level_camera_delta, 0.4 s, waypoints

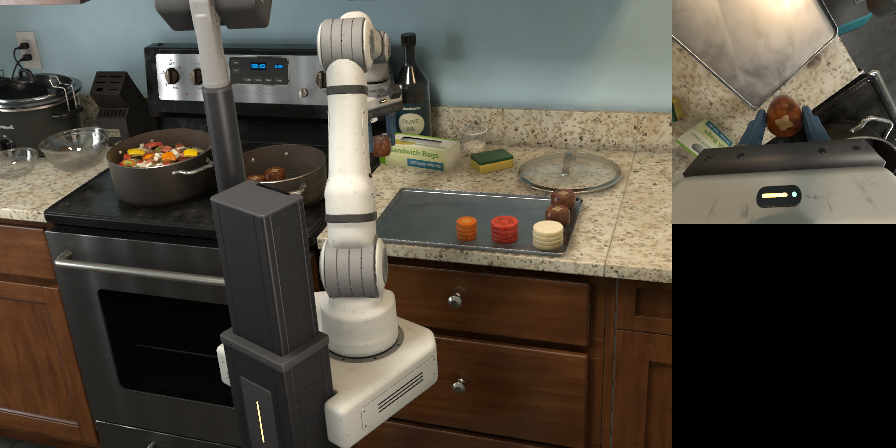R 31 754 2002, 0 100 -1, -85 0 -53, 51. Base. Camera 923, -4 43 90, 100 10 0

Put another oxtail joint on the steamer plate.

R352503527500493500498 B500500500
